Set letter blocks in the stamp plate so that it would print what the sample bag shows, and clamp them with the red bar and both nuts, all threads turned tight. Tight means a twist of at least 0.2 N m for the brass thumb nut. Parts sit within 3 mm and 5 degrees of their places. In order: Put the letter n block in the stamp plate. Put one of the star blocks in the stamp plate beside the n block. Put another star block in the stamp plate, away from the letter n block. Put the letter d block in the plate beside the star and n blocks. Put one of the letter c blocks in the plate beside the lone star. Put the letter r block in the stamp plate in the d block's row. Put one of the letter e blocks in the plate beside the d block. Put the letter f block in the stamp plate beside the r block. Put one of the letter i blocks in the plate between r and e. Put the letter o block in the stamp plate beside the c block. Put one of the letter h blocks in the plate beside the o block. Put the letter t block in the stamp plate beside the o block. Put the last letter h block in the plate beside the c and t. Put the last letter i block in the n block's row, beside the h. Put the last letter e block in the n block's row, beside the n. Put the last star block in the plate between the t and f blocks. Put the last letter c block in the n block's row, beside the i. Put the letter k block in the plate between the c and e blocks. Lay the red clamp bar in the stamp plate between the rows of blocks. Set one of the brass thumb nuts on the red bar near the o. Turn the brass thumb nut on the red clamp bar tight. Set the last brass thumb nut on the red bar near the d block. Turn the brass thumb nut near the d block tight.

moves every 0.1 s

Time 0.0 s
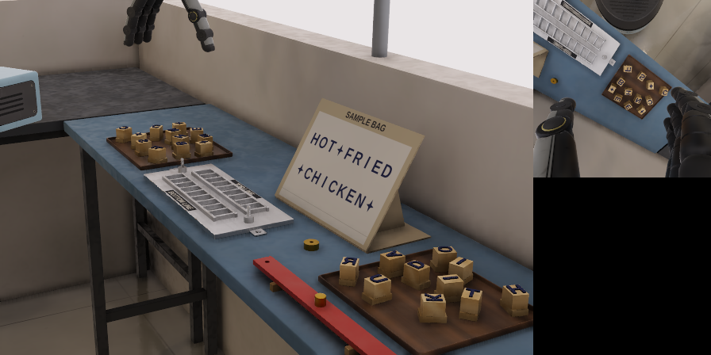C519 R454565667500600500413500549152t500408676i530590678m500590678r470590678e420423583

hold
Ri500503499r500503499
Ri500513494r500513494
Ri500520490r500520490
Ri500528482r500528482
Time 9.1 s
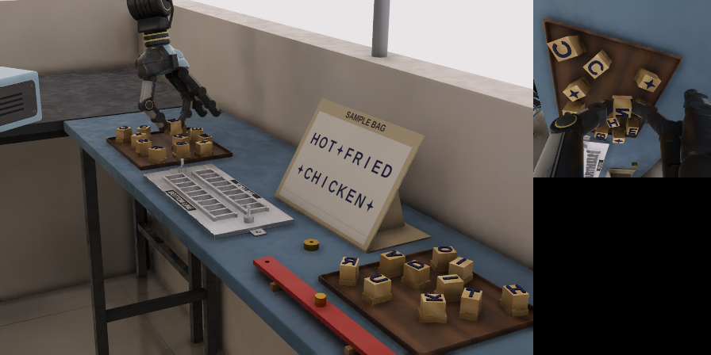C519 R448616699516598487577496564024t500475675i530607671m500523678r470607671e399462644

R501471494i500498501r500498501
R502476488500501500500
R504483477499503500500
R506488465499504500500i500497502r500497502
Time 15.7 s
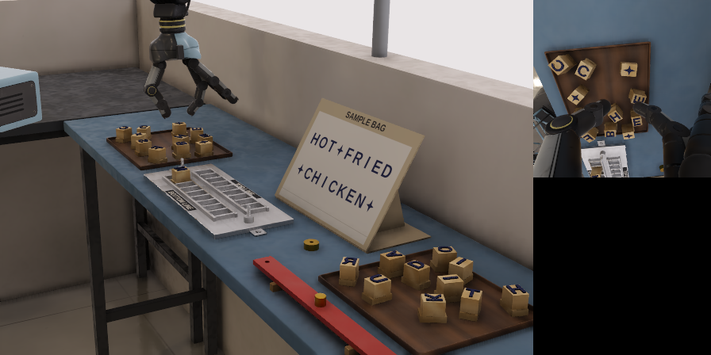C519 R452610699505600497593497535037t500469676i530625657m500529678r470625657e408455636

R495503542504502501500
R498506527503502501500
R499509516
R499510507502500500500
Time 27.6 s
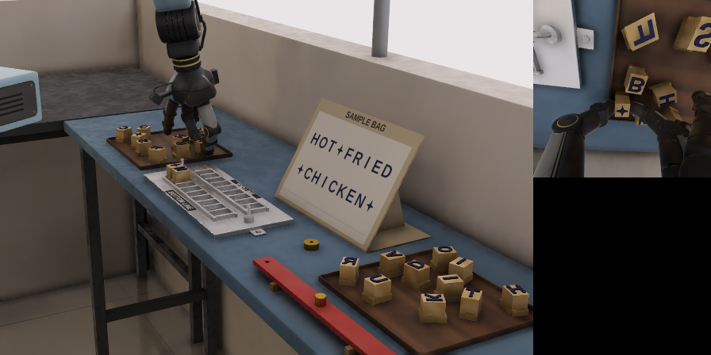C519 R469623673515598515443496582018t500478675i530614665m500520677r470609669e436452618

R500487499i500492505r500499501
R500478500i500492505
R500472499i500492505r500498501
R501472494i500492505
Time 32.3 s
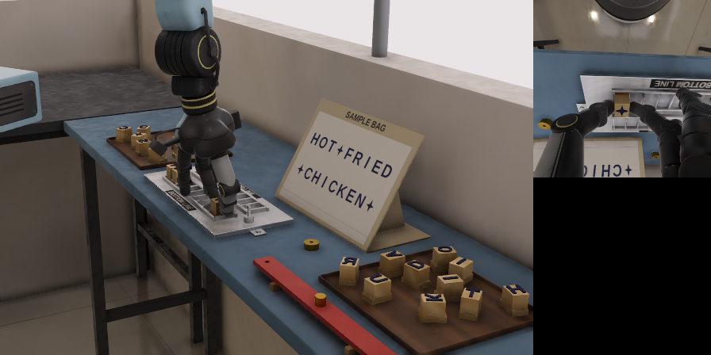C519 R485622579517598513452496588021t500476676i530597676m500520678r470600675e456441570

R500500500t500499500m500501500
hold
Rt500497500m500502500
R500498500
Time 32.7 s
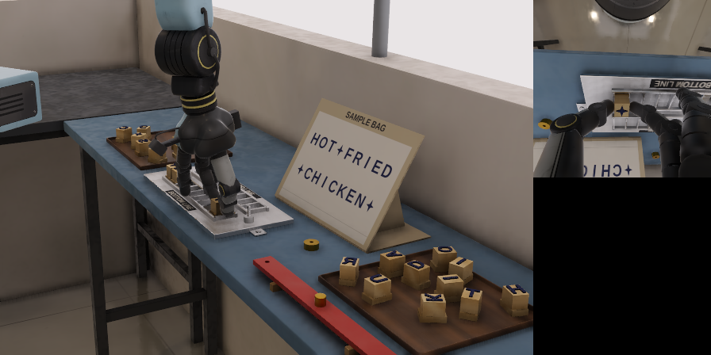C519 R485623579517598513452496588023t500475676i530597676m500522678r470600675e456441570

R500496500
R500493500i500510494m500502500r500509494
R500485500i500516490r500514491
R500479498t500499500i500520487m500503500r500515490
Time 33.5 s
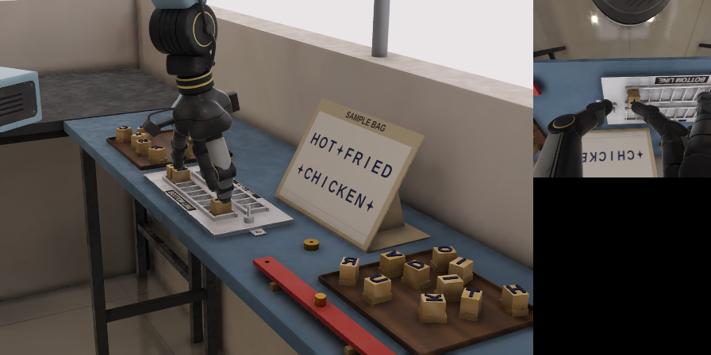C519 R485612569517598512460496591030t500472676i530622660m500526678r470623659e448432552

R511493469499512502500
R514493468499513502500i500501499r500501499
R518494469500514502500e499501463
R521495468500515502500e500502468
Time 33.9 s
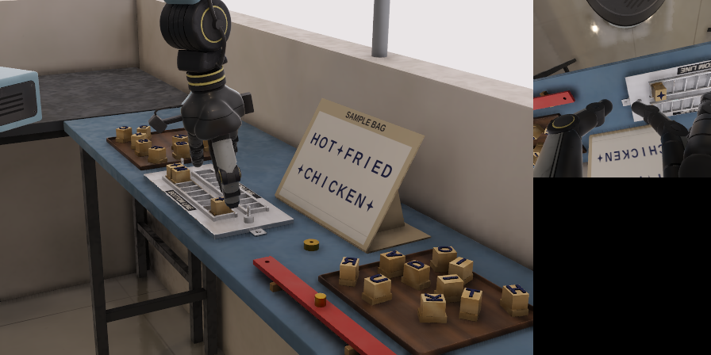C519 R491609555516598508478496598031t500472676i530624657m500526678r470624658e447431536

R524496467500516503500e501504474
R533496461499519503500e504507473
R543496455500523504500e508511471
R550497454500525504500e513515473
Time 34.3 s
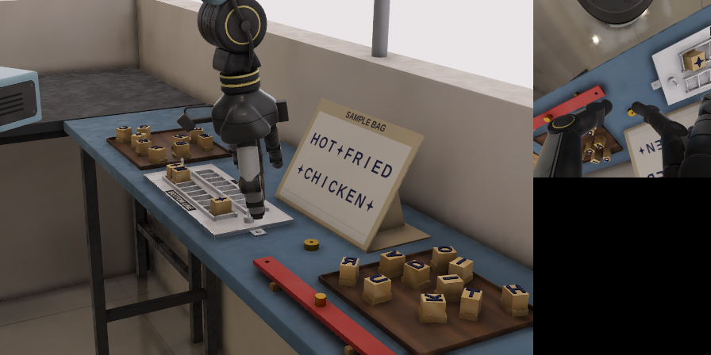C519 R503607541513599504502496600031t500471676i530625657m500526678r470623658e449434524

R552499457500526504500e517518478
R555500461500526503500e522521484
R557502463501525503500e525525488
R560505468501525503500e529529492
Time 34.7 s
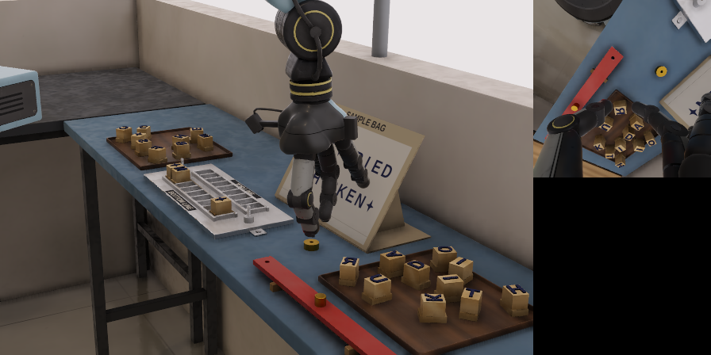C519 R529607521507600501545496589031t500471676i530625657m500526678r470623658e458444515

R561507474501525502500e532533495
R559509484502524502500e532534500
R553511492502521502500e530534505
R543511502501515501500e525529508
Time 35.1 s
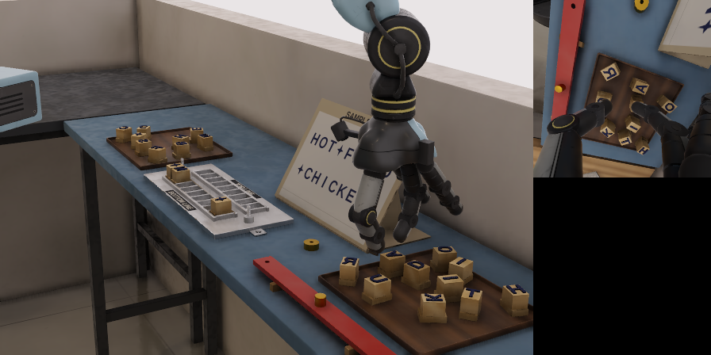C519 R554611513502600503573496568031t500471676i530625657m500526678r470623658e472459514

R531510507500509499500
R516510507500504499500
R505510503
R500508501
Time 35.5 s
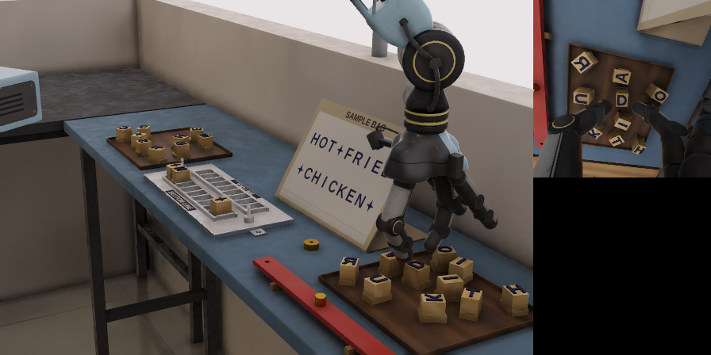C519 R562616515502600503579497561031t500471676i530625657m500526678r470623658e478466516

hold
R499500500
hold
hold
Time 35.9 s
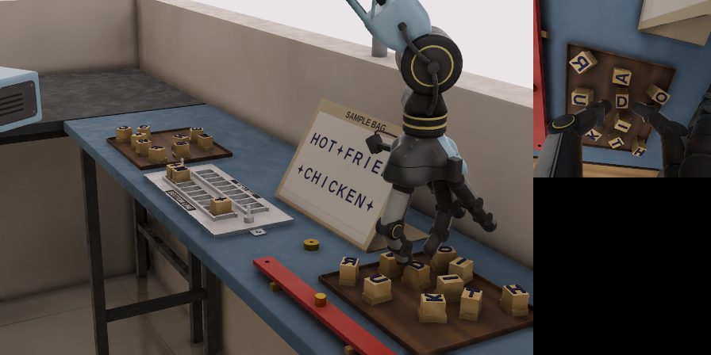C519 R562616515503600503579496562031t500471676i530625657m500526678r470623658e478467516

hold
R500504500
R501509500
R501514500
R500516500
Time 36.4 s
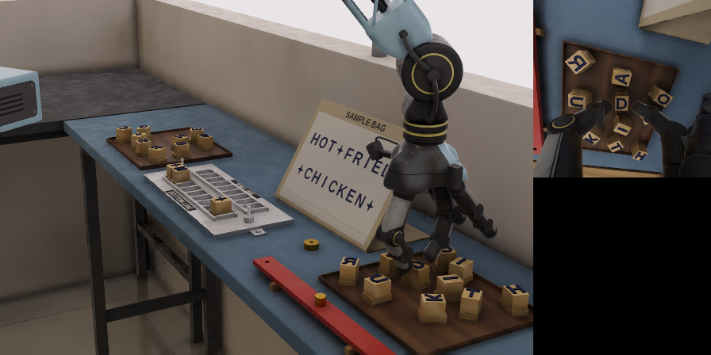C519 R563620515503600503579496562031t500471676i530625657m500526678r470623658e479469516

R499513500
R500507500t500501500m500498500
R500503500t500505500m500495500
Rt500508500
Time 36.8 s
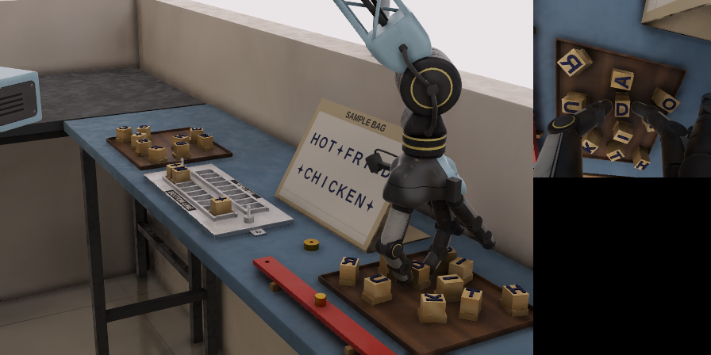C519 R563624515503600503579496562029t500472676i530625657m500525678r470623658e481471515

Rt500505500m500495500
Rt500505500m500495500
Rt500501500m500497499
Rt500506498i500496503m500490496r500499501
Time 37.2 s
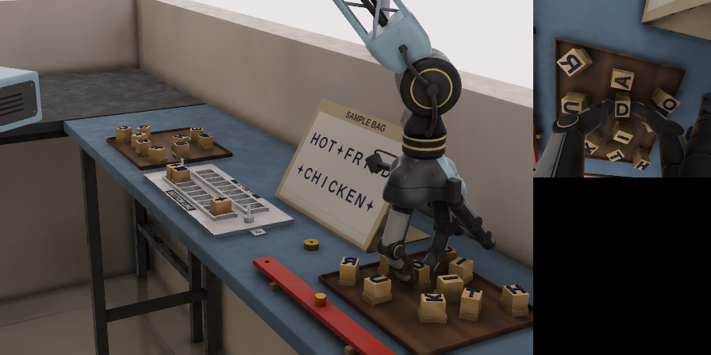C519 R563624515503600503579496562021t500477676i530625657m500521679r470623658e481471515

Rt500510496i500493506m500484493r500495504
Rt500512495i500493506m500482493r500491507
R500499501t500513495i500492506m500482493r500491507
R500497501t500512496i500492506r500492506
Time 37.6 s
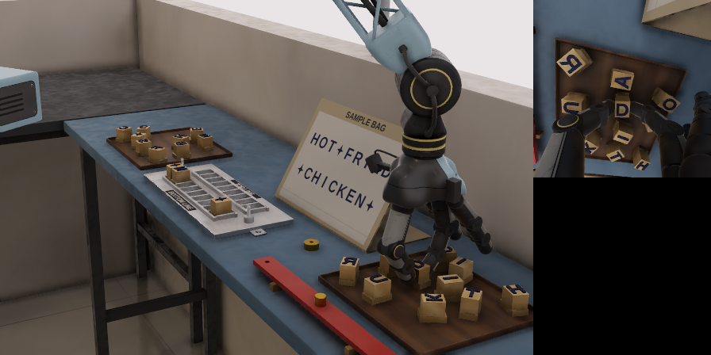C519 R563624515503600503579496562018t500478675i530618662m500520677r470617663e481471516

R499492500i500492506r500492505
R499486500i500492505r500492505
R500478500i500492505r500492505
R497473499499499500500i500492505r500492505
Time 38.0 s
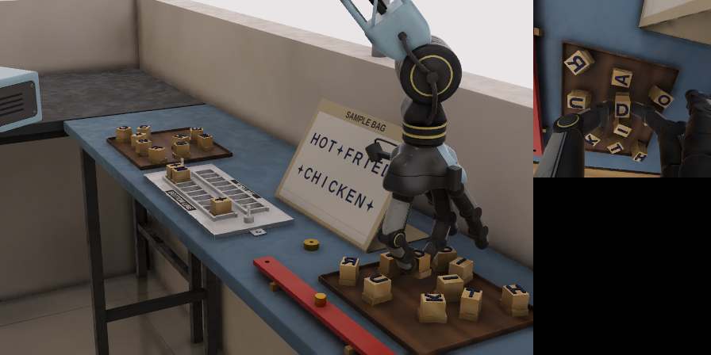C519 R563620516503600503579496562018t500478675i530608669m500520677r470607670e479468516

R484478496500497500500i500492505r500492504
R468486494500495500500
R453490499500491500500
R445489510500487500500r500496502
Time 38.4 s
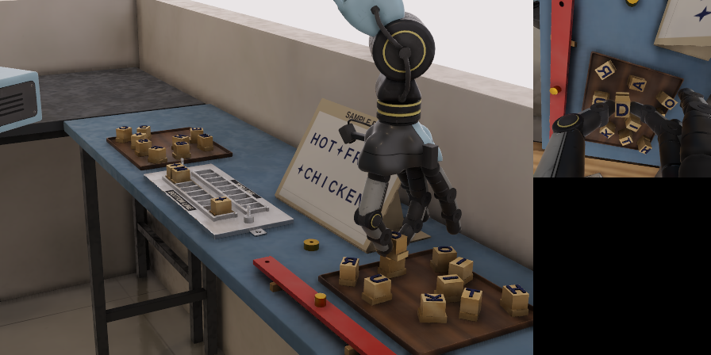C519 R550611514503600503573496568018t500478675i530600675m500520677r470598675e470457514

R442489525500484500500
R443490536500482501500
R448492546500482501500
R454494552500482501500
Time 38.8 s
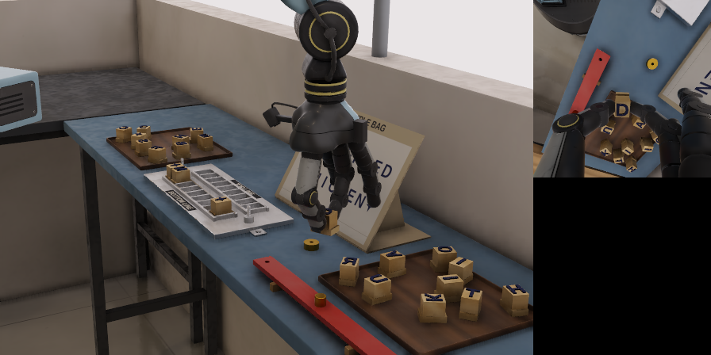C519 R526607528503600503554496584018t500478675i530599675m500520677r470595676e458443519

R458495556500482501500e487484521
R461496559500482502500
R464497561500482501500
R467498563501481501500
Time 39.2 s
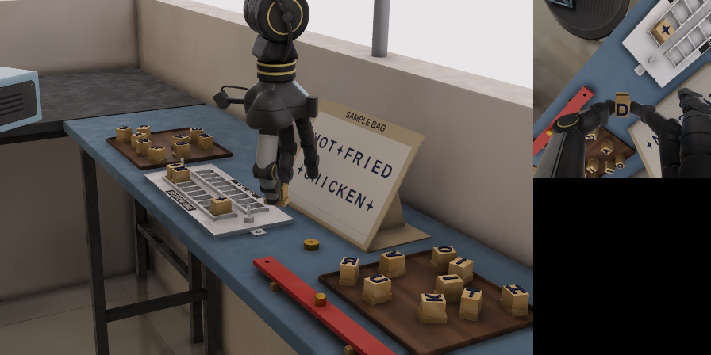C519 R509605553502600503530496595018t500478675i530599675m500520677r470595676e453436531

R469499563501481501500
R470500563500482501500
R472500564500482500500
R472500565501482500500
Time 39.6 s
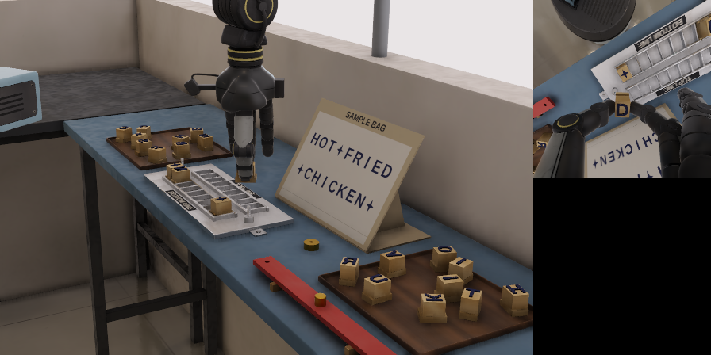C519 R497605577501600503505497600018t500478675i530599675m500520677r470595676e451434546

R474502564501482501500
R475503565500482501500
R476504566500482500500
R476505565501482500500
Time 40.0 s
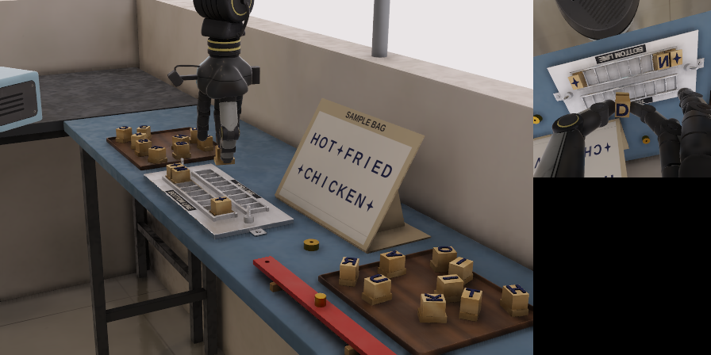C519 R485606608499600503475497597018t500478675i530599675m500520677r470595676e451435562

R477507559501483500500
R480509552501485500500
R483510542501489500500
R487512530500494500500
